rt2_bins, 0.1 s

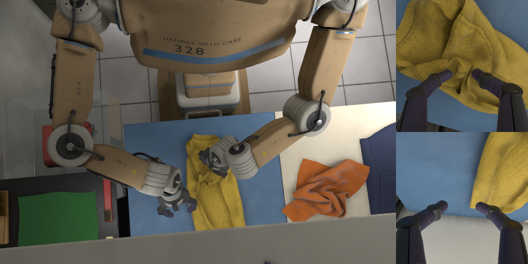R 513 -134 914, 49 9 -87, -16 99 1, 44, tips 0 -31 146, 0 30 147. L 375 -25 861, 14 -15 -98, 73 68 0, 30, tips 0 23 146, 0 -23 147. Base. Camera 395 -70 1972, -12 1 -99, 8 100 0

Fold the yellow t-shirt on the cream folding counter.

0 128 128 128 128 128 128 166 128 128 128 128 128 128 128 127 125 128 128 128 198 128 127 129 128 128 128 128 128 128
